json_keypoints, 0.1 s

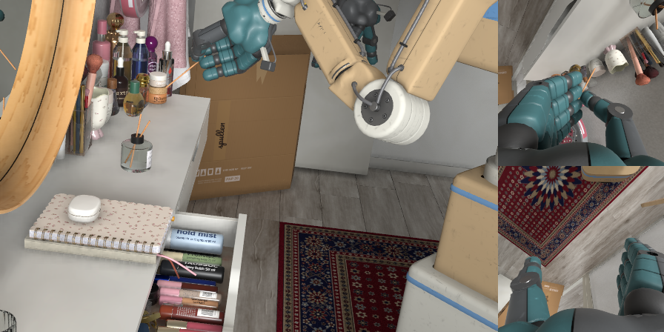R 661 -242 93, 0 0 -100, 0 100 0, 156, tips 0 -96 181, 43 93 184, 14 93 184, -14 93 184, -43 93 184. L 562 370 194, 73 23 -64, -6 96 27, 0, tips 0 12 180, 43 -8 183, 14 -8 183, -14 -8 183, -43 -8 183. Camera -623 1373 605, 66 -65 -39, -67 -74 11
{"right": {"points": [661.6, -242.0, 213.0, 661.3, -330.4, 93.2, 661.2, -154.0, 92.9], "thumb": [0.0, -95.8, 180.6], "index": [42.7, 92.9, 183.7], "middle": [14.2, 92.9, 183.7], "ring": [-14.2, 92.9, 183.7], "little": [-42.7, 92.9, 183.7]}, "left": {"points": [474.5, 342.2, 271.7, 561.5, 379.3, 197.2, 562.7, 360.1, 191.7], "thumb": [0.0, 11.9, 179.5], "index": [42.7, -8.4, 183.0], "middle": [14.2, -8.4, 183.0], "ring": [-14.2, -8.4, 183.0], "little": [-42.7, -8.4, 183.0]}}

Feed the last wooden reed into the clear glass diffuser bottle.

{"right": {"points": [661.5, -241.7, 213.0, 661.3, -330.1, 93.2, 661.3, -153.7, 92.9]}, "left": {"points": [479.6, 375.6, 305.6, 556.8, 408.8, 219.3, 558.9, 389.2, 216.0], "thumb": [0.0, 9.6, 178.5], "index": [42.7, -7.4, 182.6], "middle": [14.2, -6.4, 182.6], "ring": [-14.2, -7.4, 182.6], "little": [-42.7, -7.4, 182.6]}}
